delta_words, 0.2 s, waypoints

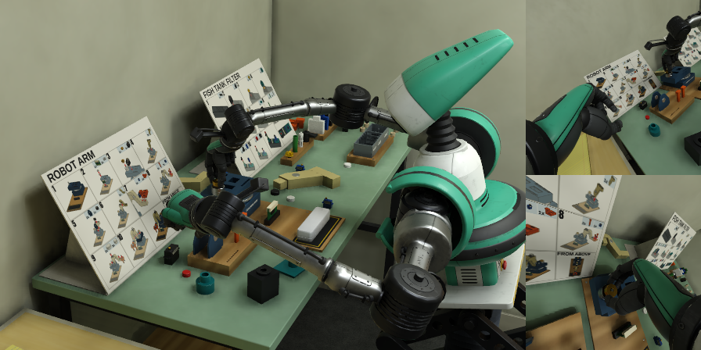R -103 778 1683, 0 100 0, -42 0 91, 19, tips 14 30 124, 24 65 125, 5 65 124, -10 43 55, -22 42 51. L -126 675 1245, -5 85 52, 66 42 -62, 9, tips 15 -30 124, 15 -64 125, 6 -43 74, -9 -40 66, -21 -39 60. Base. Camera 910, 1 41 91, 100 -2 0

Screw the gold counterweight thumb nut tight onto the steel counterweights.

R up 1 away 1 ccw 31 open 1t500499500i500501500m500500500r500500500l501499500 L up 2 away 1 tipnear 1 open 1t500501501i500500500m500500500r500500500l500500500 B500500500
